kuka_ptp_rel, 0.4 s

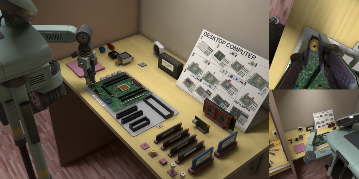R joints -103 103 74 139 69 90 -155, 488 147 897, 1 -1 -100, 89 45 0, 16. Torso joints 618. Base. Camera -71 -976 1761, 48 65 -60, 80 -59 0

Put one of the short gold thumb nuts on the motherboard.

PTP_REL {A1 0.34, A2 -1.03, A3 0.20, A4 0.05, A5 0.72, A6 0.75, A7 5.88}
GRIP(8.3)
